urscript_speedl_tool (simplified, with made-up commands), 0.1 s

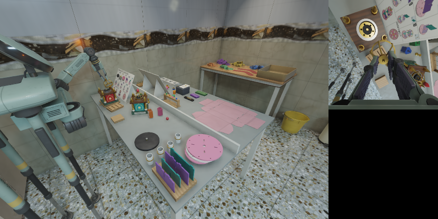R -565 374 1240, 21 96 17, 94 -25 25, 22. Base. Camera 663, -2 51 86, 100 4 0

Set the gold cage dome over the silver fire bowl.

speedl(in_tool([0.186, -0.079, 0.116, 0.50, -0.20, -0.05]), a=5)
rq_move(224)
set_base([0.000, 0.000, 0.00])
